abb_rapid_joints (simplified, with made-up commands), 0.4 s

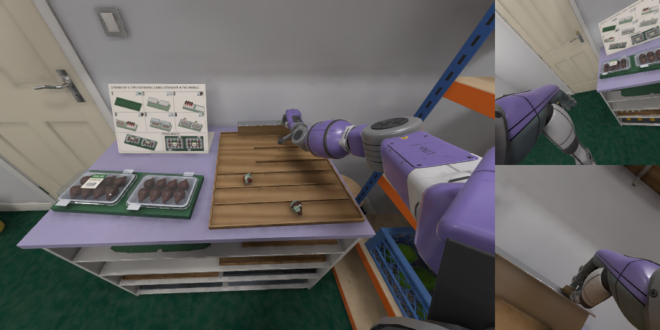R joints 94 60 -99 54 -39 -36 144, 669 -611 886, 65 -40 -65, 55 -33 76, 0, tips 15 39 124, 24 52 125, 7 53 125, -10 40 62. L joints 32 67 54 115 79 -113 7, 350 471 1112, 0 0 -100, -100 0 0, 96, tips 15 12 123, 21 -106 124, 4 -106 125, -13 -107 122. Torso joints 397. Base. Head -34 42. Camera 167 -47 1282, 61 -42 -68, -56 -83 0
T_ROB_R: MoveAbsJ [94.2,60.1,-98.5,53.7,-38.6,-35.7,144.2], v10, fine, tool0;
T_ROB_R: g_MoveTo 0.0;
T_ROB_R: Set_thumb [15.2,39.4,123.9];
T_ROB_R: Set_index [23.5,52.2,125.0];
T_ROB_R: Set_middle [6.5,52.5,125.0];
T_ROB_R: Set_ring [-9.6,40.4,62.0];
T_ROB_L: MoveAbsJ [31.7,66.9,53.7,115.3,79.2,-112.8,6.9], v10, fine, tool0;
T_ROB_L: g_MoveTo 96.0;
T_ROB_L: Set_thumb [15.0,12.0,123.1];
T_ROB_L: Set_index [21.1,-105.7,124.2];
T_ROB_L: Set_middle [4.0,-106.2,125.3];
T_ROB_L: Set_ring [-12.5,-106.9,121.5];
Set_torso [396.6];
Set_base [0.0,0.0,0.0];
Set_head [-34.4,42.5];

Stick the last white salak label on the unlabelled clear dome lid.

T_ROB_R: MoveAbsJ [103.8,69.1,-100.1,78.4,-18.2,-44.6,119.6], v300, fine, tool0;
T_ROB_R: Set_thumb [15.4,41.5,123.4];
T_ROB_R: Set_index [23.1,50.6,124.6];
T_ROB_R: Set_middle [6.3,50.9,124.2];
T_ROB_R: Set_ring [-9.6,40.8,60.9];
T_ROB_L: MoveAbsJ [31.7,66.9,53.6,115.3,79.1,-112.8,6.8], v10, fine, tool0;
Set_base [0.1,0.1,0.0];
Set_head [-34.3,42.5];
